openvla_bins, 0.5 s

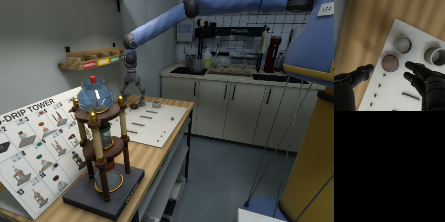R -227 -84 1203, -1 91 41, 100 2 0, 79, tips 0 -52 177, 15 50 178, -15 50 179. Base. Camera 492, 1 -91 -40

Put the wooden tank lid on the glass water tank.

128 129 129 128 128 128 134 128 128 128 128 128 128 128 128 128 128 128 128
